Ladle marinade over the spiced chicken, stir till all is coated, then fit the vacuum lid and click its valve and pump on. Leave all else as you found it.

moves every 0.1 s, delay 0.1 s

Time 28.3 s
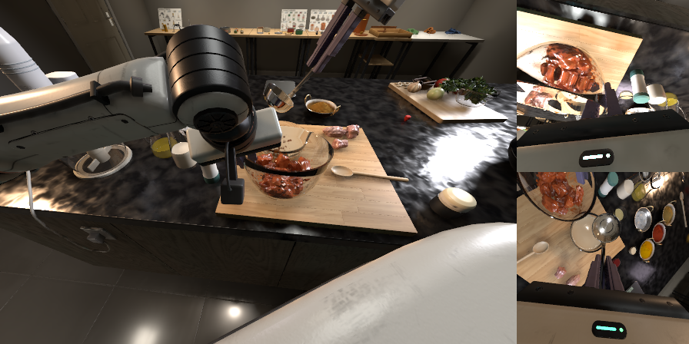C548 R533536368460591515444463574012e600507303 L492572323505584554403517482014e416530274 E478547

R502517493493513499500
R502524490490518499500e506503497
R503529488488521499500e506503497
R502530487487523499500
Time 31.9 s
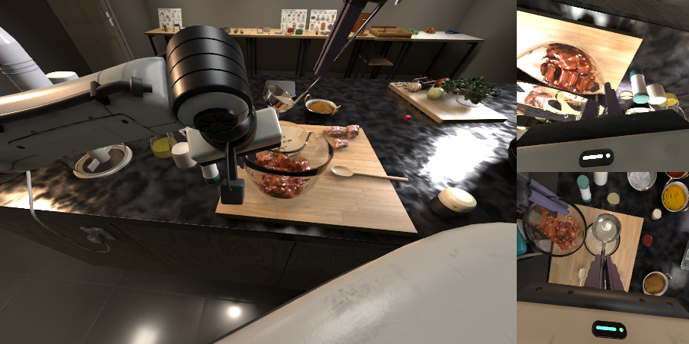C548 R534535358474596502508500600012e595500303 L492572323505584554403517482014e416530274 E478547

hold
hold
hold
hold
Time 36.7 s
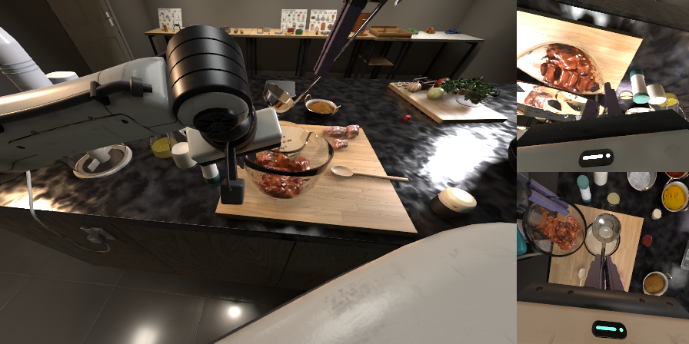C548 R534535358474596502508500600012e595500303 L492572323505584554403517482014e416530274 E478547

hold
hold
hold
hold
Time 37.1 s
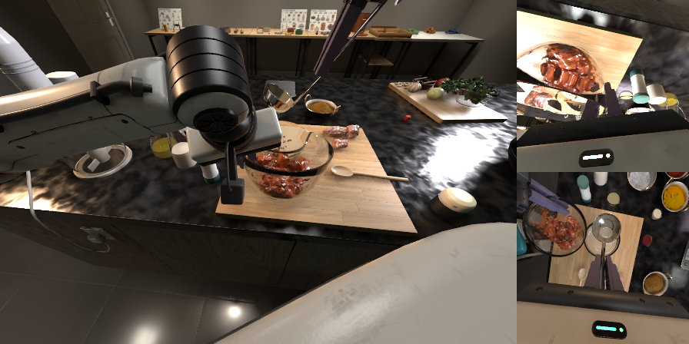C548 R534535358474596502508500600012e595500303 L492572323505584554403517482014e416530274 E478547

hold
hold
R500499497
R500499491
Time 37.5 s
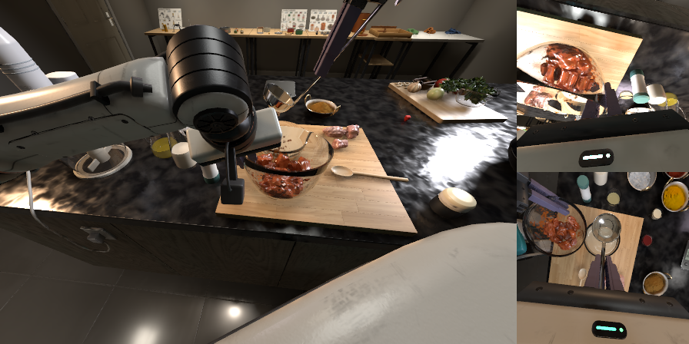C548 R534535358474596502508500600012e595500303 L492572323505584554403517482014e416530274 E478547

R500498482
R500497468500500501500
R500497457500499502500
R502498453499499504500
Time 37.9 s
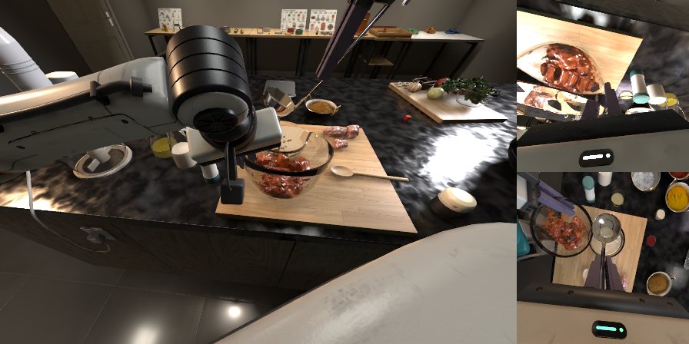C548 R534535346473596503507499600012e603503298 L492572323505584554403517482014e416530274 E478547

R506500453499499508500e533520479
R515505458500500517500e545540470
R521511464501500525500
R518518476501499530500
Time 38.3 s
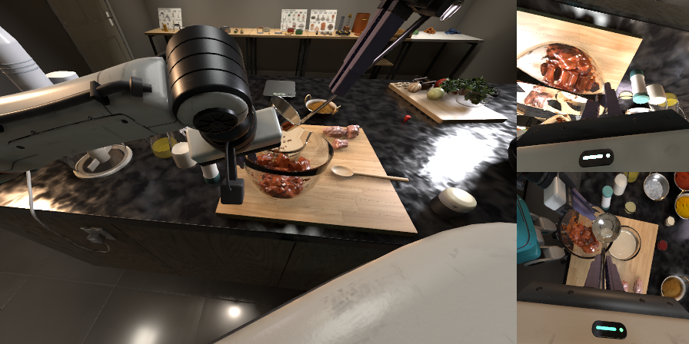C548 R539537328451587505508499600012e621521286 L492572323505584554403517483014e416530274 E478547

R509522487501499532500
R501525495501499533500
R497524498502500532500e506567455
R496519500502500526500e499551465
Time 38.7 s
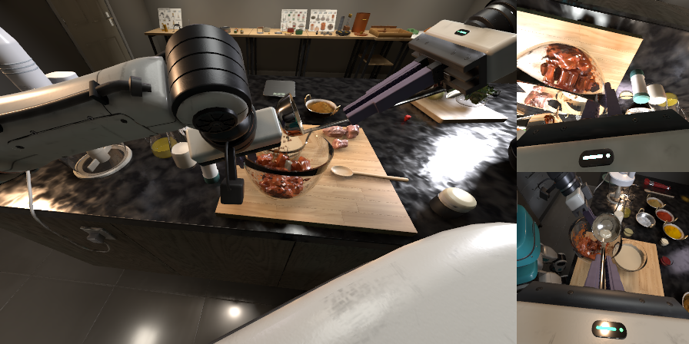C548 R541547324419559506507500600012e630553266 L492572323505584554403517483014e416530274 E478547

R496513500502500519500
R497507500501500509500
hold
R500499499
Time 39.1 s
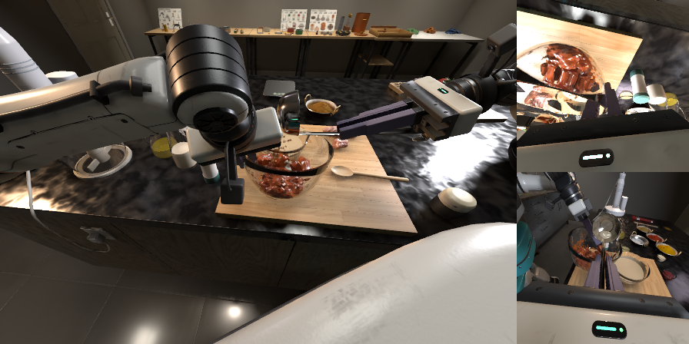C548 R540552325408538507507499600012e629562260 L492572323505584554403517482014e416530274 E478547

hold
R501499499500500501500
hold
R500499500
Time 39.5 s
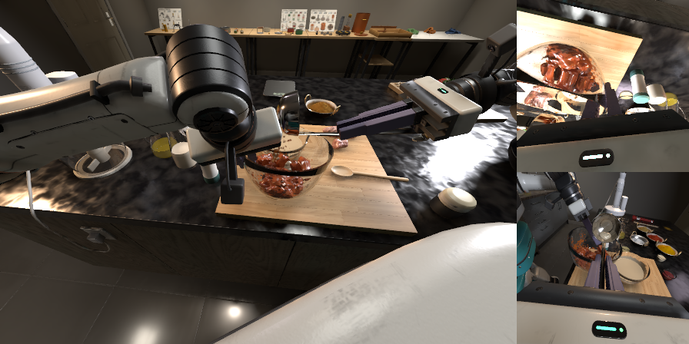C548 R540552325408538507507499600012e629562260 L492572323505584554403517482014e416530274 E478547

hold
hold
hold
hold
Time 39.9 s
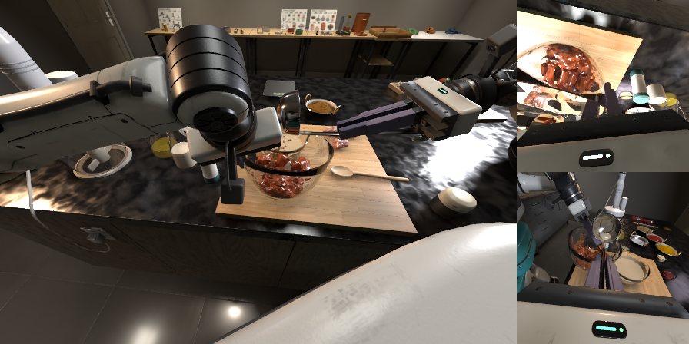C548 R540552325408538507507499600012e629562260 L492572323505584554403517482014e416530274 E478547

hold
hold
hold
hold
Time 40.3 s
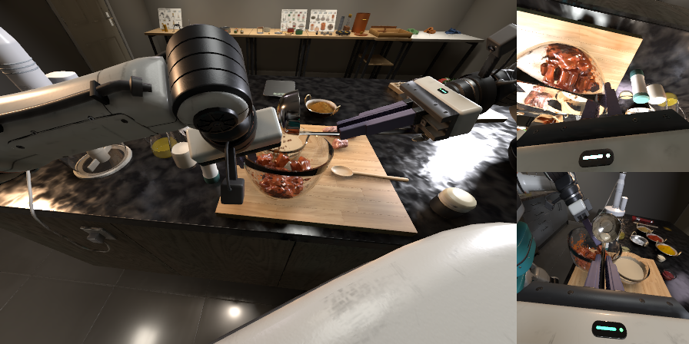C548 R540552325408538507507499600012e629562260 L492572323505584554403517482014e416530274 E478547

hold
hold
hold
hold
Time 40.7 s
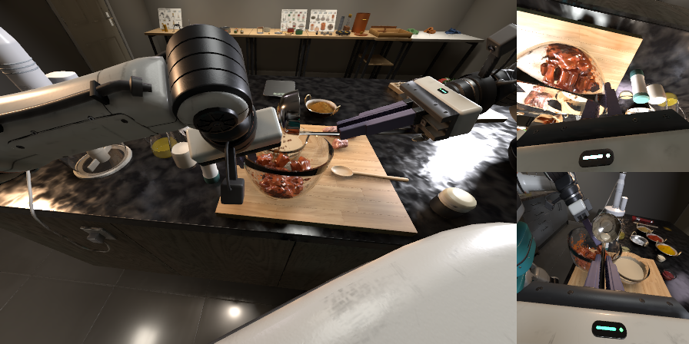C548 R540552325408538507507499600012e629562260 L492572323505584554403517482014e416530274 E478547

hold
hold
hold
hold
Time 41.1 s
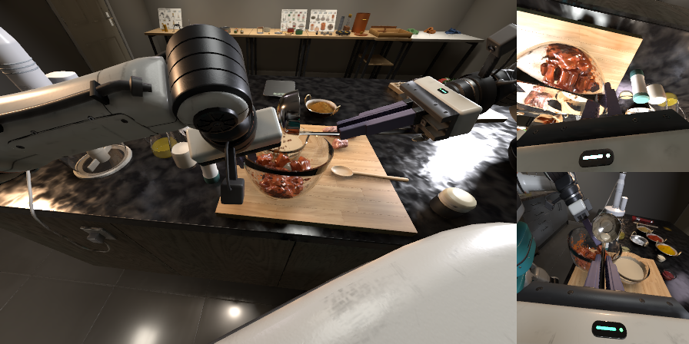C548 R540552325408538507507499600012e629562260 L492572323505584554403517482014e416530274 E478547

hold
hold
hold
hold
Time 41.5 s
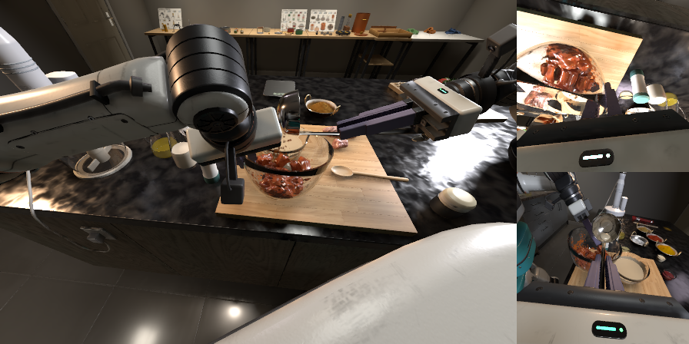C548 R540552325408538507507499600012e629562260 L492572323505584554403517482014e416530274 E478547

hold
hold
hold
hold
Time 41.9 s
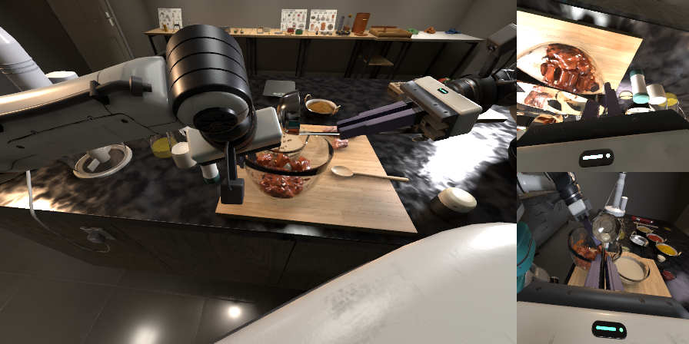C548 R540552325408538507507499600012e629562260 L492572323505584554403517482014e416530274 E478547

hold
R502494499499500493500
R504487500499501485500
R501482506498500476500
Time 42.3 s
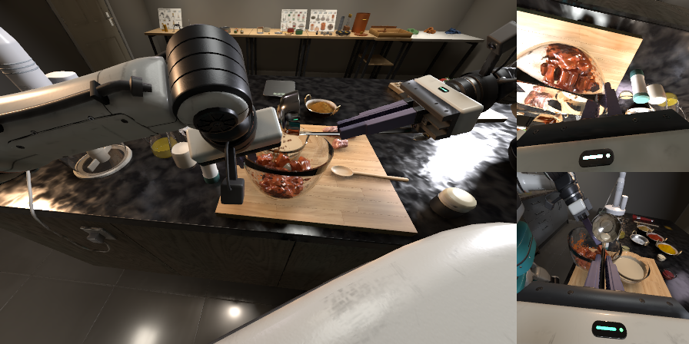C548 R541550325411545506507500600012e630556264 L492572323505584554403517482014e416530274 E478547

R496478513497500471500
R488479526498500470500
R483481536499500472500
R485485545499500477500
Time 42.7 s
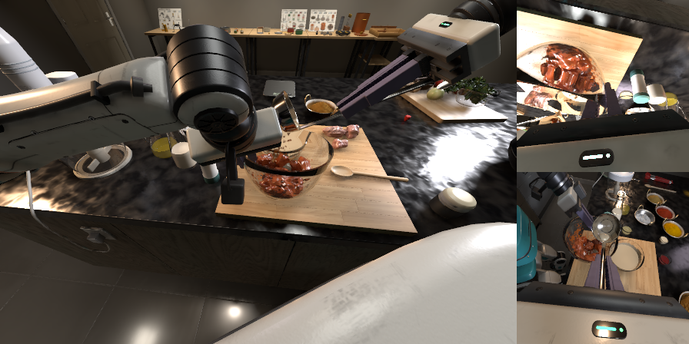C548 R538541333438578504507501600012e621523287 L492572323505584554403517482014e416530274 E478547

R492489552500501481500
R497501548500501485500
R499515539500500488500
R500535524501500492500
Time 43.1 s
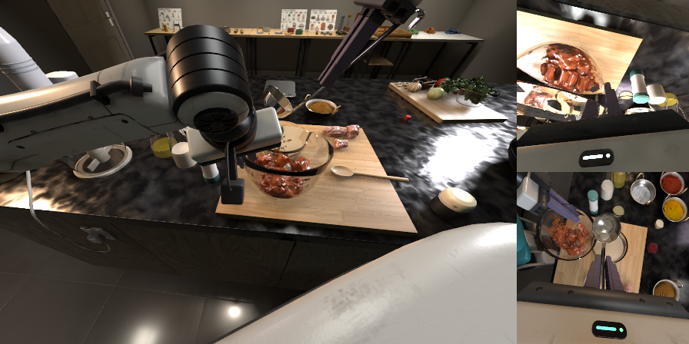C548 R535539353463593501507501600012e603507301 L492572323505584554403517482014e416530274 E478547

R500553509501500494500
R501558500500500496500e509516500
R500551497500500498500e508512499
R499539497500500498500e505511501
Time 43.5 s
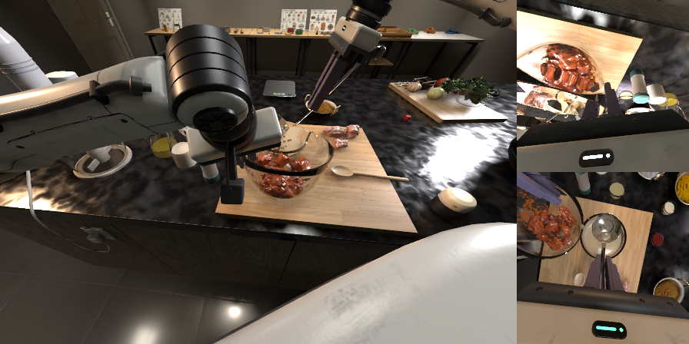C548 R534564357471596502507500600012e604513303 L492572323505584554403517482014e416530274 E478547

R499528497e503508501
R499516498500500499500e501504501
R500504499
R500493499500500498500
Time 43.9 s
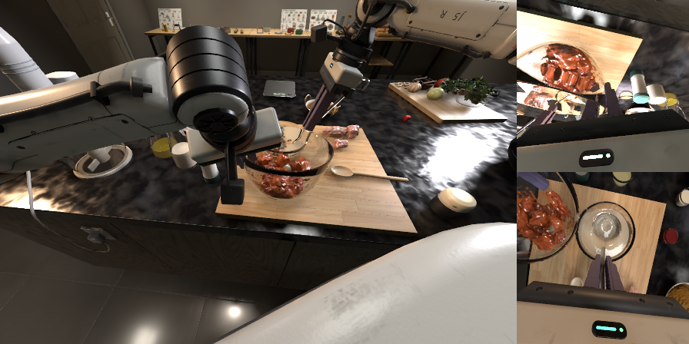C548 R534572357473596502508500600012e605515303 L492572323505584554403517482014e416530274 E478547

R499484500500500497500
R498465501500500497500
R500446502500500497500
R502435501500500498500e481470498
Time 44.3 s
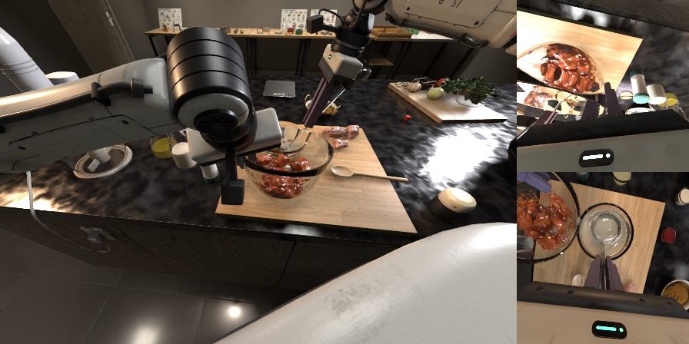C548 R534561357478598501507501600012e600509305 L492572323505584554403517482014e416530274 E478547

R503434499e482469495
R503447489501500501500e494479492
R502465475501500502500e508490488
R501483462501500503500
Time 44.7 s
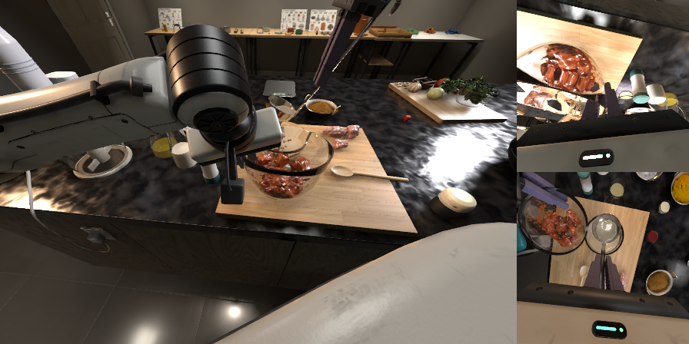C548 R535537354479598501507500600012e597499301 L492572323505584554403517482014e416530274 E478547

R500494454500500505500
R504501453500500510500
R510505456500500517500
R516511462500500524500
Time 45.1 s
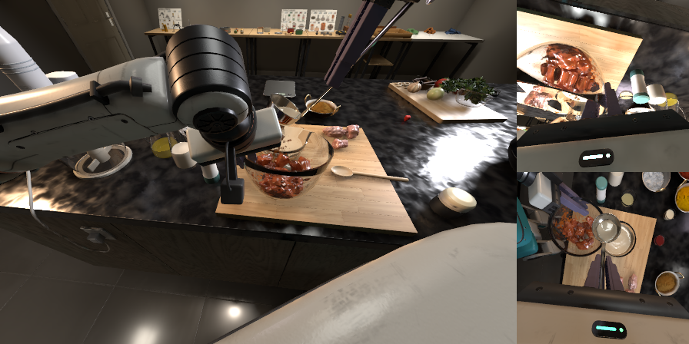C548 R536535336468595504508499600012e614510292 L492572323505584554403517482014e416530274 E478547

R518516470501499530500
R512521481501499533500
R504524491501500534500
R498526498502500533500e510571452
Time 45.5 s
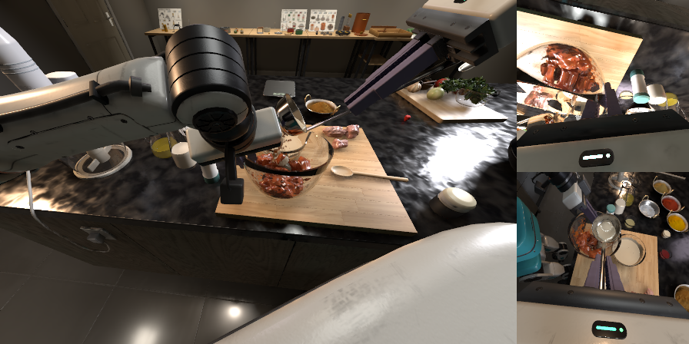C548 R542542325430571505507500600012e629544273 L492572323505584554403517483014e416530274 E478547

R495525500503500532500e500563455
R495518500502500525500
R497510500501500514500
R498504500500500506500
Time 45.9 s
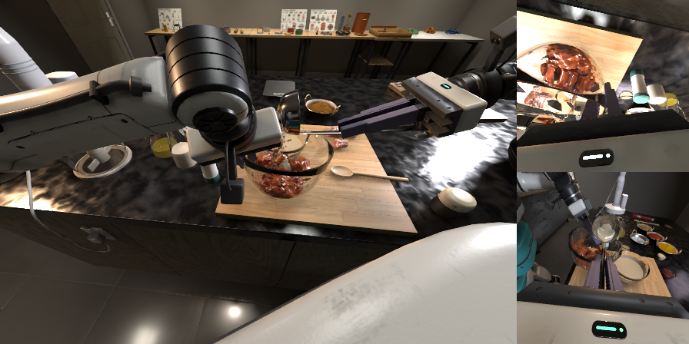C548 R540552325407535507507500600012e628564258 L492572323505584554403517482014e416530274 E478547

hold
hold
R500499499
hold
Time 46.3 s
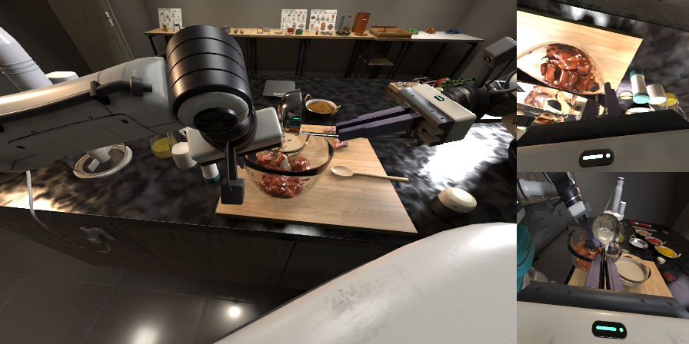C548 R540553325406533507507500600012e628564258 L492572323505584554403517482014e416530274 E478547

hold
hold
hold
hold
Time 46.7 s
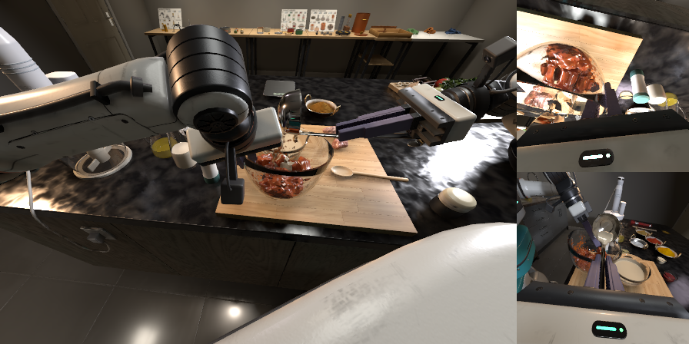C548 R540553325406533507507500600012e628564258 L492572323505584554403517482014e416530274 E478547

hold
hold
hold
hold
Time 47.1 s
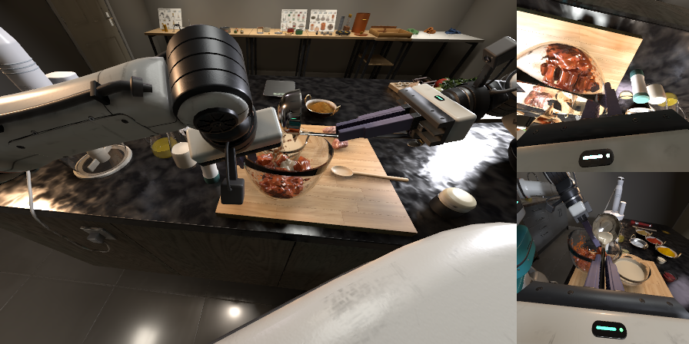C548 R540553325406533507507500600012e628564258 L492572323505584554403517482014e416530274 E478547

hold
hold
hold
hold
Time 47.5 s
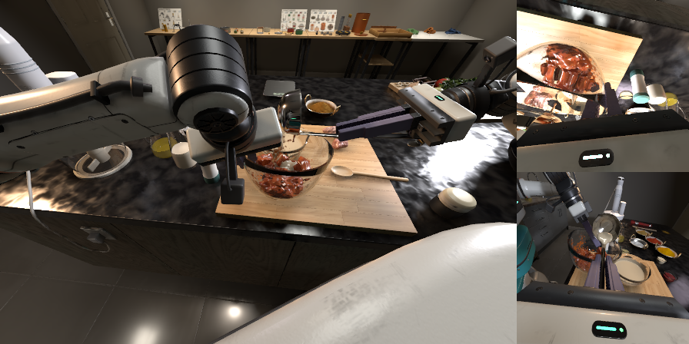C548 R540552325406533507507500600012e628564258 L492572323505584554403517482014e416530274 E478547

hold
hold
hold
hold
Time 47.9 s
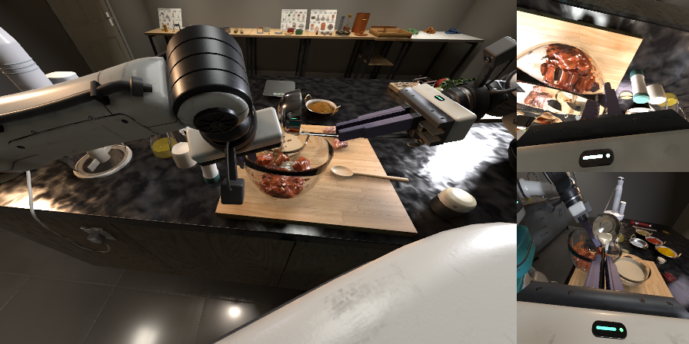C548 R540552325406533507507500600012e628564258 L492572323505584554403517482014e416530274 E478547

hold
hold
hold
hold
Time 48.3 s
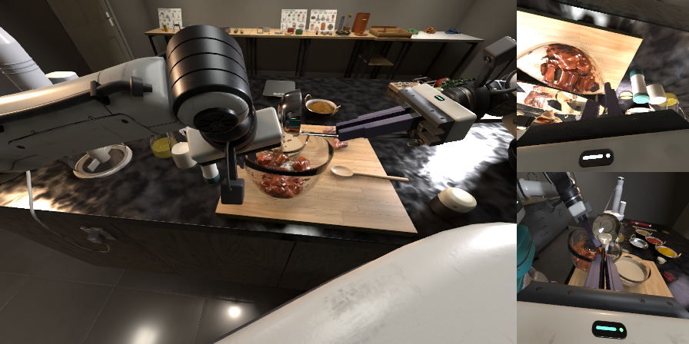C548 R540552325406533507507500600012e628564258 L492572323505584554403517482014e416530274 E478547

hold
hold
hold
hold
